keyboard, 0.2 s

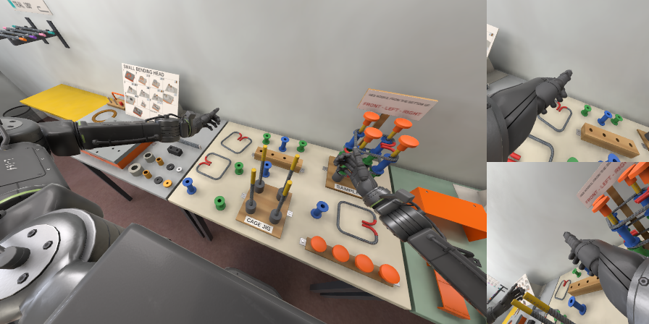R 272 380 301, -88 1 48, 48 1 88, 0, tips 54 81 67, 19 67 88, 4 70 93, -11 66 89, -27 58 76. L -88 406 506, 85 51 9, 11 -2 -99, 0, tips 54 -81 67, 19 -67 89, 4 -71 93, -11 -66 88, -27 -58 76. Base. Camera 643, 0 78 63, 100 0 0

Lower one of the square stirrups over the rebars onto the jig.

R> d15 r7 s15 k2 l3 L> f26 w10 k1 q5 j6
